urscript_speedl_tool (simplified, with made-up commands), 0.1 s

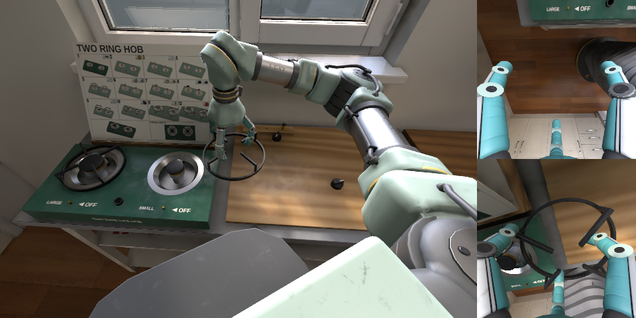R -28 415 424, 1 100 0, 66 0 -75, 105, tips 0 -72 146, 44 32 147, -44 32 147. L -501 275 118, 0 100 0, 90 0 43, 142, tips 0 82 147, 71 -41 147, -71 -41 147. Base. Head -25 49. Camera 562, 0 75 66, 100 0 0

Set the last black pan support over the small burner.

right: speedl(in_tool([-0.010, -0.011, 0.001, 0.00, 0.00, 0.00]), a=5)
right: rq_move(93)
right: set_thumb([0.000, 0.000, 0.000])
right: set_index([0.000, 0.000, 0.000])
right: set_middle([0.000, 0.000, 0.000])
left: speedl(in_tool([0.000, 0.000, 0.000, 0.00, 0.00, 0.00]), a=5)
left: rq_move(0)
left: set_thumb([0.000, 0.000, 0.000])
left: set_index([0.000, 0.000, 0.000])
left: set_middle([0.000, 0.000, 0.000])
set_base([0.000, 0.000, 0.00])
set_head([0.00, 0.00])
